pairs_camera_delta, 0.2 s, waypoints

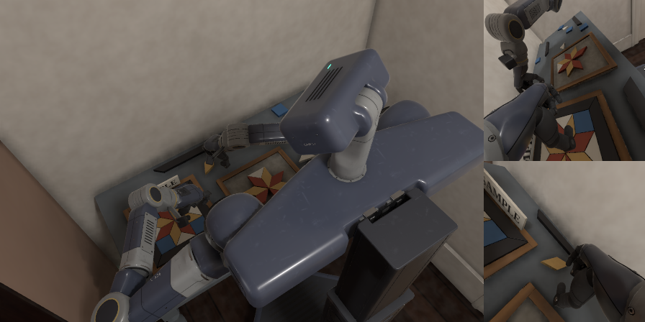R -86 1 1358, 9 59 80, -74 -50 45, 24, tips 17 20 107, 16 74 108, 6 43 74, -10 40 65, -21 39 59. L -140 157 1198, 8 59 81, -69 62 -38, 33, tips 16 -14 108, 16 -80 110, 6 -43 74, -10 -40 66, -22 -39 59. Base. Camera 1133, -8 -59 -81

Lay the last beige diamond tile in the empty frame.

R: position x=-29 y=-3 z=+15 rotation rx=-0.3 ry=-2.3 rz=-1.8 grip=+1 thumb thumb_x=+0 thumb_y=+0 thumb_z=+0 index index_x=+0 index_y=+0 index_z=+0 middle middle_x=+0 middle_y=+0 middle_z=+0 ring ring_x=+0 ring_y=+0 ring_z=+0 little little_x=+0 little_y=+0 little_z=+0 | L: position x=+0 y=+0 z=+0 grip=+1 thumb thumb_x=+0 thumb_y=+0 thumb_z=+0 index index_x=+0 index_y=+0 index_z=+0 middle middle_x=+0 middle_y=+0 middle_z=-1 ring ring_x=+0 ring_y=+0 ring_z=+0 little little_x=+0 little_y=+0 little_z=+0 | base forward=+0 left=+0 turn_left=+0.0
